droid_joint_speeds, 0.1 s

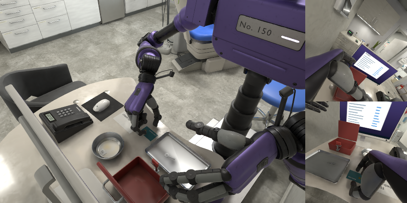R joints 11 50 -25 138 36 -68 62, 568 -243 22, -1 43 -90, 100 0 -1, 31, tips 27 42 200, 28 121 202, 11 76 130, -17 70 116, -37 68 104. L joints 26 8 -15 134 24 -78 83, 729 61 329, 31 -89 -32, -93 -35 8, 168, tips 26 18 216, 37 -182 218, 7 -183 219, -22 -184 213, -49 -181 180. Torso joints 395. Camera 1022 235 828, -51 -52 -68, -72 70 1

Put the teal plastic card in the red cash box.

[0.04, -0.05, -0.03, -0.04, -0.02, -0.01, -0.02, 0.82, 0.000, 0.000, 0.000, 0.000, 0.000, 0.000, 0.000, 0.000, 0.000, 0.000, 0.000, 0.000, 0.000, 0.000, 0.000, 0.00, 0.00, 0.00, 0.00, 0.00, 0.00, 0.00, 0.00, 0.000, 0.000, 0.000, 0.000, 0.000, 0.000, 0.000, 0.000, 0.000, 0.000, 0.000, 0.000, 0.000, 0.000, 0.000, 0.000]
